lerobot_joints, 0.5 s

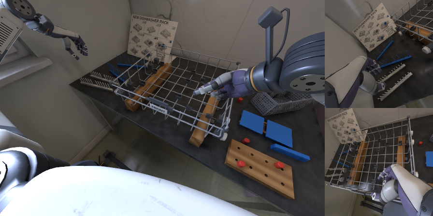R joints 85 47 -62 132 83 -76 128, 415 -19 259, -14 81 -57, 84 -20 -50, 27, tips 16 18 125, 15 76 126, 7 43 74, -10 40 66, -21 39 60. L joints 90 79 -69 71 95 -75 -20, 550 583 227, 0 0 -100, -98 20 0, 31, tips 15 -24 124, 21 -70 125, 4 -70 125, -12 -70 122, -28 -73 109. Torso joints 566. Base. Camera 122 21 511, 59 17 -79, 28 -96 0
{"right_j1.pos": 85.3, "right_j2.pos": 46.8, "right_j3.pos": -61.6, "right_j4.pos": 132.4, "right_j5.pos": 82.7, "right_j6.pos": -75.8, "right_j7.pos": 128.0, "right_grip.pos": 28, "right_thumb_x.pos": 15.5, "right_thumb_y.pos": 17.6, "right_thumb_z.pos": 124.6, "right_index_x.pos": 15.1, "right_index_y.pos": 76.2, "right_index_z.pos": 125.7, "right_middle_x.pos": 6.6, "right_middle_y.pos": 43.1, "right_middle_z.pos": 74.2, "right_ring_x.pos": -10.2, "right_ring_y.pos": 40.2, "right_ring_z.pos": 66.0, "right_little_x.pos": -21.3, "right_little_y.pos": 39.0, "right_little_z.pos": 59.7, "left_j1.pos": 90.2, "left_j2.pos": 78.6, "left_j3.pos": -68.9, "left_j4.pos": 71.4, "left_j5.pos": 95.3, "left_j6.pos": -75.0, "left_j7.pos": -19.5, "left_grip.pos": 33, "left_thumb_x.pos": 15.2, "left_thumb_y.pos": -23.6, "left_thumb_z.pos": 124.3, "left_index_x.pos": 20.9, "left_index_y.pos": -70.1, "left_index_z.pos": 125.2, "left_middle_x.pos": 4.0, "left_middle_y.pos": -69.6, "left_middle_z.pos": 124.8, "left_ring_x.pos": -12.4, "left_ring_y.pos": -70.3, "left_ring_z.pos": 121.9, "left_little_x.pos": -27.6, "left_little_y.pos": -72.7, "left_little_z.pos": 108.9, "t1.pos": 565.9, "forward.pos": 0.0, "left.pos": 0.0, "turn_left.pos": 0.0}

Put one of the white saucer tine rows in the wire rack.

{"right_j1.pos": 85.3, "right_j2.pos": 46.8, "right_j3.pos": -61.6, "right_j4.pos": 132.4, "right_j5.pos": 82.7, "right_j6.pos": -75.8, "right_j7.pos": 128.0, "right_grip.pos": 28, "right_thumb_x.pos": 15.5, "right_thumb_y.pos": 17.7, "right_thumb_z.pos": 124.6, "right_index_x.pos": 15.2, "right_index_y.pos": 76.7, "right_index_z.pos": 125.8, "right_middle_x.pos": 6.6, "right_middle_y.pos": 43.1, "right_middle_z.pos": 74.3, "right_ring_x.pos": -10.3, "right_ring_y.pos": 40.3, "right_ring_z.pos": 65.6, "right_little_x.pos": -21.0, "right_little_y.pos": 38.9, "right_little_z.pos": 59.7, "left_j1.pos": 78.9, "left_j2.pos": 81.2, "left_j3.pos": -71.9, "left_j4.pos": 73.4, "left_j5.pos": 98.1, "left_j6.pos": -61.1, "left_j7.pos": -19.9, "left_grip.pos": 32, "left_thumb_x.pos": 15.4, "left_thumb_y.pos": -23.5, "left_thumb_z.pos": 123.8, "left_index_x.pos": 20.9, "left_index_y.pos": -70.1, "left_index_z.pos": 125.1, "left_middle_x.pos": 4.2, "left_middle_y.pos": -69.0, "left_middle_z.pos": 125.1, "left_ring_x.pos": -12.4, "left_ring_y.pos": -70.2, "left_ring_z.pos": 122.0, "left_little_x.pos": -27.5, "left_little_y.pos": -72.5, "left_little_z.pos": 108.9, "t1.pos": 565.9, "forward.pos": 0.0, "left.pos": 0.0, "turn_left.pos": 0.0}
